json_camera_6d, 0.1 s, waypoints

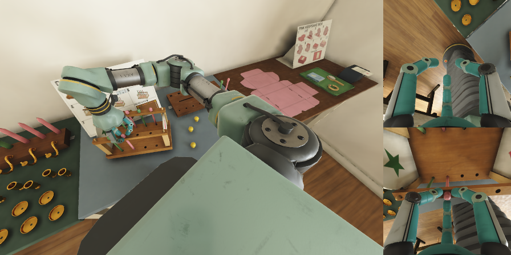R -280 29 516, -1 58 81, 91 35 -23, 22, tips 0 -19 146, 16 9 146, -17 10 146. L -481 260 163, 0 58 81, -18 -80 57, 38, tips 0 27 146, 24 -14 147, -23 -14 147. Base. Head -46 54. Camera 607, 0 -58 -81
{"right": {"position": [-0.280, 0.029, 0.516], "rotation": [0.417, -0.737, 0.532, 0.909, 0.345, -0.234], "gripper": 0.022, "thumb": [0.000, -0.019, 0.146], "index": [0.016, 0.009, 0.146], "middle": [-0.017, 0.010, 0.146]}, "left": {"position": [-0.481, 0.260, 0.163], "rotation": [-0.984, 0.144, -0.105, -0.178, -0.801, 0.571], "gripper": 0.038, "thumb": [0.000, 0.027, 0.146], "index": [0.024, -0.014, 0.147], "middle": [-0.023, -0.014, 0.147]}, "base": [0.000, 0.000, 0.000], "head": [-0.799, 0.948]}

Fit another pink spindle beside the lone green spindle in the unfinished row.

{"right": {"position": [-0.280, 0.024, 0.509], "rotation": [0.410, -0.743, 0.529, 0.912, 0.335, -0.237], "gripper": 0.024, "thumb": [0.000, -0.020, 0.147], "index": [0.018, 0.010, 0.146], "middle": [-0.018, 0.010, 0.146]}, "left": {"position": [-0.482, 0.261, 0.163], "rotation": [-0.984, 0.144, -0.106, -0.178, -0.801, 0.571], "gripper": 0.039, "thumb": [0.000, 0.028, 0.147], "index": [0.024, -0.014, 0.147], "middle": [-0.023, -0.014, 0.147]}, "base": [0.000, 0.000, 0.000], "head": [-0.783, 0.949]}
